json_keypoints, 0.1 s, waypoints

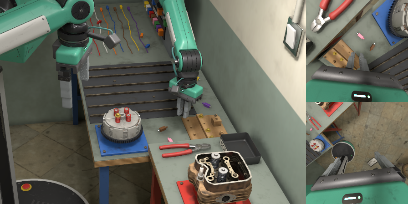R 394 -424 502, 0 0 -100, 0 -100 0, 110. L 595 107 107, 0 -1 -100, -90 45 0, 16. Base. Camera 728 -1354 1138, -14 82 -56, 98 20 5
{"right": {"points": [394.6, -424.3, 622.2, 394.4, -359.2, 502.3, 394.4, -489.2, 502.1]}, "left": {"points": [595.2, 108.7, 226.7, 578.9, 115.3, 106.7, 610.9, 99.3, 106.8]}, "base": [0.0, 0.0, 0.000]}

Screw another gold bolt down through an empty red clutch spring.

{"right": {"points": [395.1, -424.7, 621.7, 394.9, -359.7, 501.7, 394.9, -489.7, 501.7]}, "left": {"points": [655.7, 135.4, 207.4, 638.2, 138.0, 87.3, 673.0, 129.7, 87.4]}, "base": [0.2, -0.8, -0.001]}
